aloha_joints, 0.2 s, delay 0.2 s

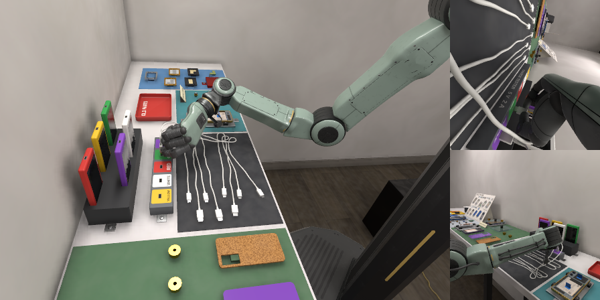R joints -24 21 84 63 -72 -139, 593 446 58, 59 68 -43, -74 67 3, 3, tips 22 39 129, 25 69 132, 8 54 76, -13 52 67. Torso joints 623. Base. Camera 107 832 532, 44 -66 -61, -79 -61 9
[-0.424, 0.368, 1.467, 1.107, -1.253, -2.420, 0.02, 0.022, 0.039, 0.129, 0.025, 0.069, 0.132, 0.008, 0.054, 0.076, -0.013, 0.052, 0.067, 0.623, 0.000, 0.000, 0.000]

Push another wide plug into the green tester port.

[-0.425, 0.367, 1.455, 1.110, -1.248, -2.432, 0.00, 0.023, 0.047, 0.126, 0.026, 0.061, 0.127, 0.008, 0.054, 0.076, -0.013, 0.052, 0.067, 0.623, 0.000, 0.000, 0.000]
